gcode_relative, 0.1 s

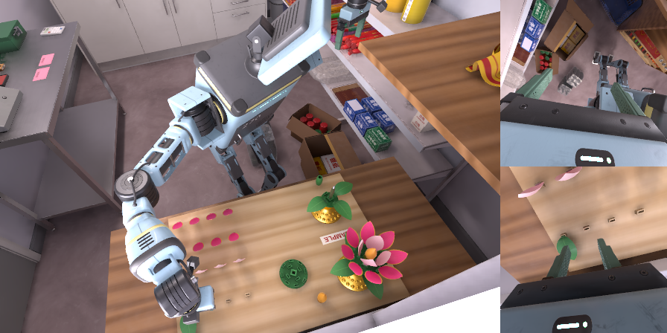R 524 -596 91, 1 0 -100, 51 86 0, 51. L 213 362 341, 0 0 -100, 0 -100 0, 110. Base. Camera 737 -523 890, -49 34 -81, 65 76 -7

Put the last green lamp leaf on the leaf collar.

T1 G91 G1 X-1.7 Y-13.0 Z-5.3 A0.2 B0.0 C-0.3 S51.2
